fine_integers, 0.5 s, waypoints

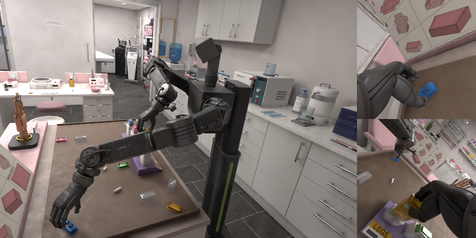R 387 186 1046, -1 0 -100, 95 31 0, 18, tips 13 24 104, 17 55 105, 3 54 105, -11 54 102, -23 52 92. L 640 501 899, 0 0 -100, -70 -71 0, 47, tips 13 -10 104, 18 -69 106, 3 -69 105, -11 -69 102, -23 -71 92. Base. Camera 444 1053 1452, -21 -91 -35, -98 18 10
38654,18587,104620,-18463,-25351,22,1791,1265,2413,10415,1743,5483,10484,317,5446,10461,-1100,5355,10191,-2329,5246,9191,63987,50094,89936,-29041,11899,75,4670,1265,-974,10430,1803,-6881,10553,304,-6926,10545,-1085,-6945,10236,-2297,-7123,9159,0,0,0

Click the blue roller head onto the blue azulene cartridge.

38644,18537,102503,-18470,-25358,23,306,1206,4300,9794,1737,4396,10144,342,4952,10280,-1064,5026,10086,-2330,5316,9194,63894,50109,88002,-29044,11902,79,4633,1301,-1045,10425,1808,-6846,10554,308,-6882,10542,-1082,-6910,10238,-2293,-7173,9161,-1,-20,1
